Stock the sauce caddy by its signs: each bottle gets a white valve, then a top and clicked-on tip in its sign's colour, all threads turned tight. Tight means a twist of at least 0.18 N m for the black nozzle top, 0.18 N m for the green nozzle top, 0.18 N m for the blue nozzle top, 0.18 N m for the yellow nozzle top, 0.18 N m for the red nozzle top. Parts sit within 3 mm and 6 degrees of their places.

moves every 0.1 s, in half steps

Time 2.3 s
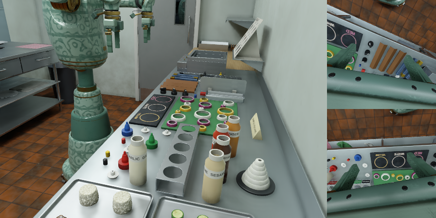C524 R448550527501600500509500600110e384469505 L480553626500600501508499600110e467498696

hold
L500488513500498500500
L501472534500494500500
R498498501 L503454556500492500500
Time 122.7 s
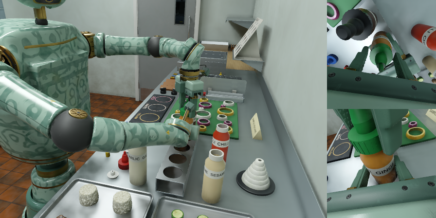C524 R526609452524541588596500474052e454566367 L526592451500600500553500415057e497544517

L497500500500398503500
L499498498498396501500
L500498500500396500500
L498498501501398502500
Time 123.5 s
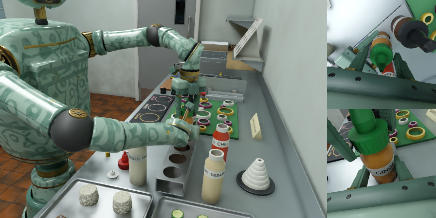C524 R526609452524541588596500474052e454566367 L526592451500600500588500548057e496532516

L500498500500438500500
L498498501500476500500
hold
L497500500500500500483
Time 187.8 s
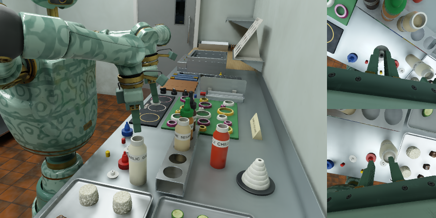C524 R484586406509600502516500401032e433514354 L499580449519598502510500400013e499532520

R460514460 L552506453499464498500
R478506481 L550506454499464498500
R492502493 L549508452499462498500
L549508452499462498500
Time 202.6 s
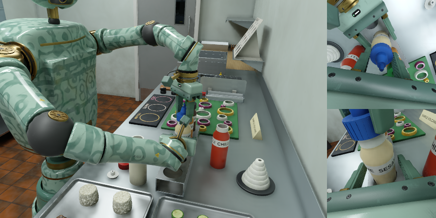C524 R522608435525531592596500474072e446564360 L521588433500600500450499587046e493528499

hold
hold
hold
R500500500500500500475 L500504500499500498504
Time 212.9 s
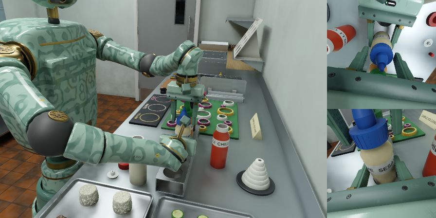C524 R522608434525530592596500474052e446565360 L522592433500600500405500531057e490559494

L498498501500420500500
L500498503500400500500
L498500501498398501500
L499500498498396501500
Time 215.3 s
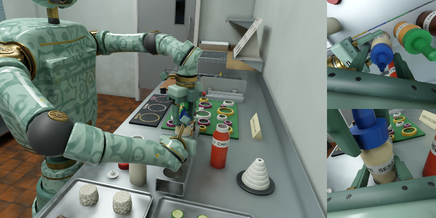C524 R522608434525530592596500474052e446564360 L521592433500600500578500563057e494537500

L500500500500500500483
hold
L498500501
hold
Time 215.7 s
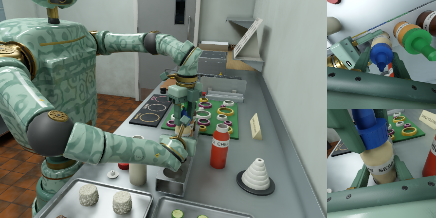C524 R522608435525530592596500474052e446564360 L522592433500600500578500563046e494537500

hold
L498500501500500500494
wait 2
L498500501500542500500
L498500501500584500500
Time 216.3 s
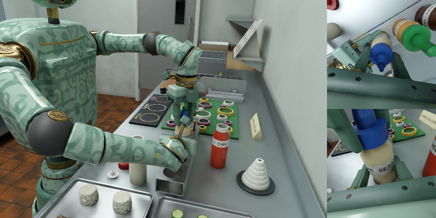C524 R522608435525530592596500474052e446564360 L521592433500600500589500546046e495538500

L498500501500604500500
L498500501500606500500
L498498501500604500500
L500498500500604500500
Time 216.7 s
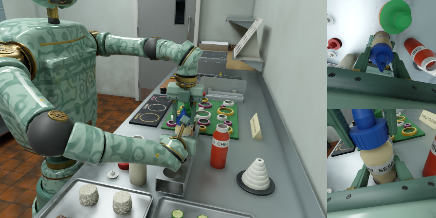C524 R522608435525530592596500474052e446564360 L521592433500600500596500472046e495543500

L500498500498606501500
L498498501499604498500
L498498501499604498500
L500498500499602498500
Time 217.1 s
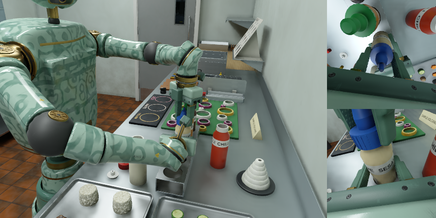C524 R522608435525530592596500474052e446564360 L521592433500600500550500413046e494548499

L500498500500602500500
L500498500499602498500
L500498500497604500500
L498498501497604500500
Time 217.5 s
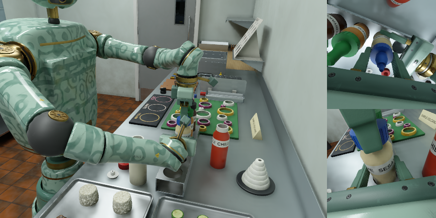C524 R522608434525531592596500473052e446564360 L522592433500600500477500403046e493552498

L497498500499604498500
L499496498499604498500
L499496498500604500500
R497498502 L498496501498598501500
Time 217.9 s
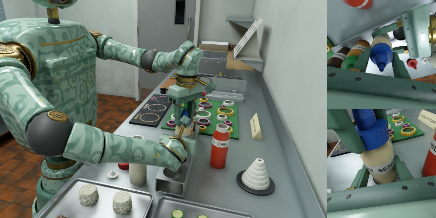C524 R522609434526531592596500473053e446564360 L522592433500600501417500444046e492555496

L498498501498564501500
L498500501499526498500
hold
L498500501500502500500
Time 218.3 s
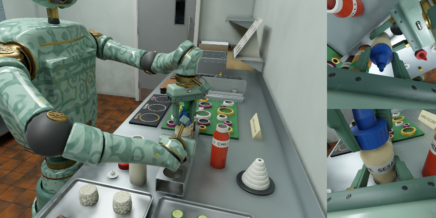C524 R522609434526531592596500473053e445564360 L521592433500600500408500461046e492557496

R500498503500496500519 L498500501501500502514
hold
L498500501500502500500
hold
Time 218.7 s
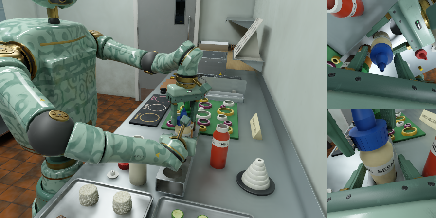C524 R522608435525531592597500474072e446564360 L521592433500600500408500461060e492557496

R498498497 L500494500
R495494484 L500470500
R490488467 L500440500500498500500
R485482451 L498412501499488498500
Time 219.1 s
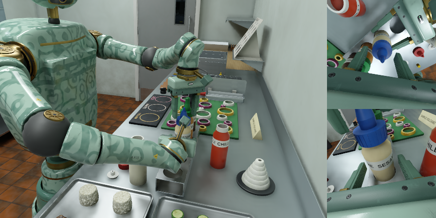C524 R521607430525531592597500474072e444564359 L522584433500600500408500460060e492553495

R482480443 L498394501497478500500
R484482449 L500390510497472500500
R488488464 L504400525499468498476
R494492482 L513436556498466497500
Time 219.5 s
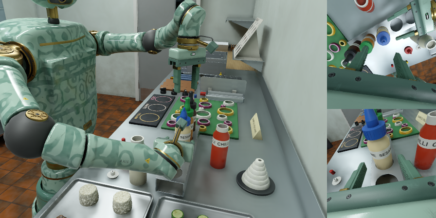C524 R518604420525530592597500474072e439561353 L522562436502600498419500441043e493536497

R499496496 L520476585496466498500
L523512603497468500500
L523530609497470500500
L523538609499472498500
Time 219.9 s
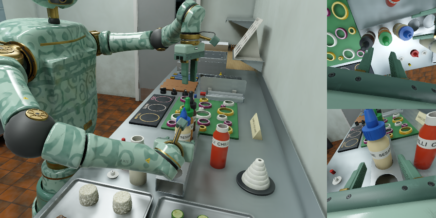C524 R518604420525531592597500474072e439561353 L527565457504600496435500424036e500536519

L523538609499472498500
L523538609499472498500
L523538609499474498500
L523538609500474497500
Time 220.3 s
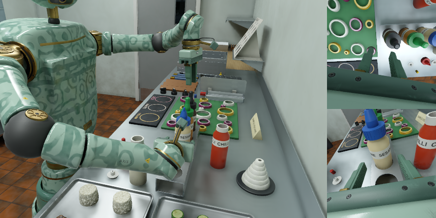C524 R518604420525531592597500474072e439561353 L532573480507600496451500413036e500543541

L521536607502472499500
L523534606499472498500
L524536607499472498500e471534580
L523536609500472497500e467532576
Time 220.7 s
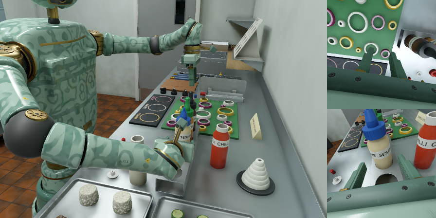C524 R518604420525531592597500474072e439561353 L536580503509600496470499405036e495549560

L521536607500472497500e465528570
L523534606500472497500
L524536607500472497500
L523534609500472497500
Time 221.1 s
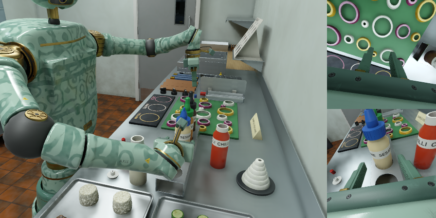C524 R518604420525531592597500474072e439561353 L541588526512599498491500400036e487554574

L523534609500472497500
L521536607502472496500
L521536607502472496500
L523534606501472494500
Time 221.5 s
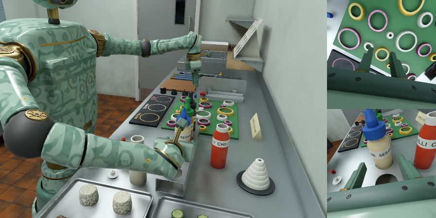C524 R518604420525531592597500474072e439561353 L546596549514599502511500401036e479557583

L523536609500472497500
L523536609500472497500
L523536609502472496500
L523534606502474496500
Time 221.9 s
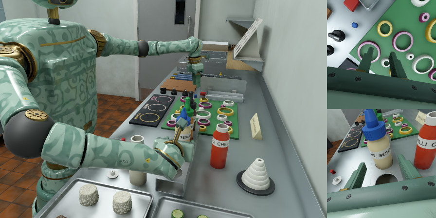C524 R518604420525531592597500474072e439561353 L550604572515599505531500405036e473558588

L521534607502472496500
L521538603502474496500
L519544594502476496500
L512546559503484498500
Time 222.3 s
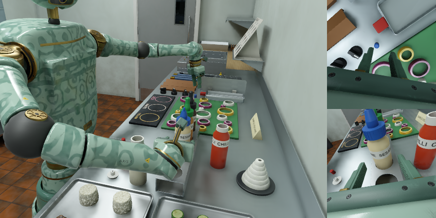C524 R518604420525531592597500474072e439561353 L554612592516598509548500412036e473560588

L506546528502492499500
L502530506
hold
hold
hold
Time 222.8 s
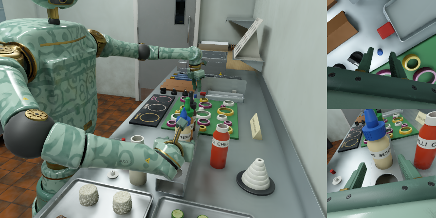C524 R518604420525531592597500474072e439561353 L555617594516598509549500413036e474562587

hold
hold
hold
L500498497
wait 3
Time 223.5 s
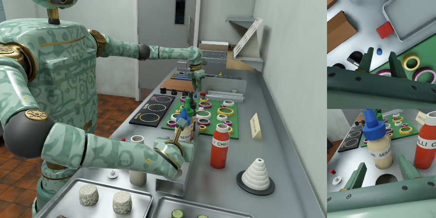C524 R518604420525531592597500474072e439561353 L555617594516598509549500413036e474562587

L490508497
L484516495
L488526497502498499500
L496530501
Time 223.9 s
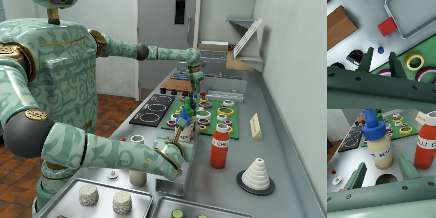C524 R518604420525531592597500474072e439561353 L553620593516598510550500413036e472563588

L501534502
L503530500
L500520500
hold
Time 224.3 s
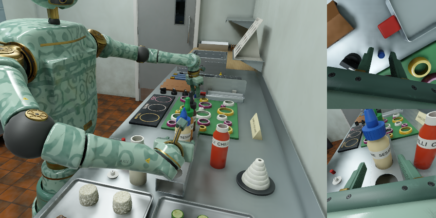C524 R518604420525531592597500474072e439561353 L553627594516598510550501413036e472565587

hold
L500498500499500498470
hold
hold
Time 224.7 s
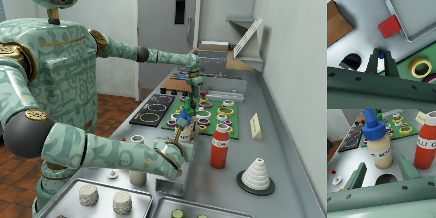C524 R518604420525531592597500474072e439561353 L553627594517598510550500413015e472566587

hold
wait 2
L500472500
L499442498
L496412491
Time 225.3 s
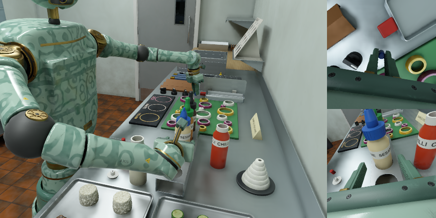C524 R518604420525531592597500474072e439561353 L554621594517598510550500414015e472563588

L494400479
L491400459
L488412439
L482428421
